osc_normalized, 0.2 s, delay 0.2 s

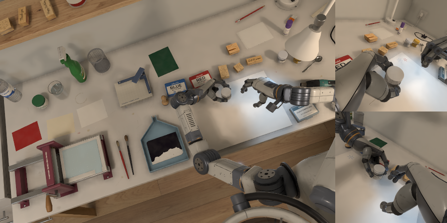R 410 67 121, 9 33 -94, 96 23 17, 57, tips 15 11 124, 24 83 126, 7 83 125, -10 40 66, -21 39 59. L 479 139 67, -43 -71 -56, -85 52 0, 35, tips 16 -21 124, 23 -70 125, 7 -71 125, -10 -42 56, -22 -42 51. Camera 19 380 1171, 39 1 -92, -30 -94 -14

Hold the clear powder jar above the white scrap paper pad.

[0.100, 0.127, -0.058, -0.178, 0.027, 0.082, -0.19, 0.000, 0.000, 0.000, 0.000, 0.000, 0.000, 0.000, 0.000, 0.000, 0.000, 0.000, 0.000, 0.000, 0.000, 0.000, -0.044, -0.031, -0.089, -0.004, -0.001, -0.042, 0.58, 0.000, 0.000, 0.000, 0.000, 0.000, 0.000, 0.000, 0.000, 0.000, 0.000, 0.000, 0.000, 0.000, 0.000, 0.000]
